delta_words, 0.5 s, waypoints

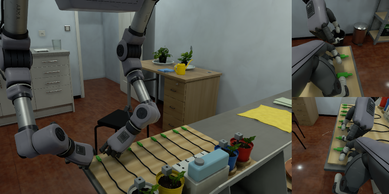R -245 502 700, -30 86 42, 92 13 38, 19, tips 15 23 109, 23 70 110, 5 43 74, -11 40 66, -27 38 60. L -134 504 775, -29 86 42, 67 -13 73, 19, tips 15 -23 109, 23 -70 109, 5 -43 74, -11 -40 67, -27 -38 59. Base. Camera 541, 0 32 95, 100 -1 0

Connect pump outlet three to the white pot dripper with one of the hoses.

R away 1 open 1t500500500i500500500m500499500r500500500l500500500 L away 1t500500500i500501500m500500500r500500500l500501501 B507497500
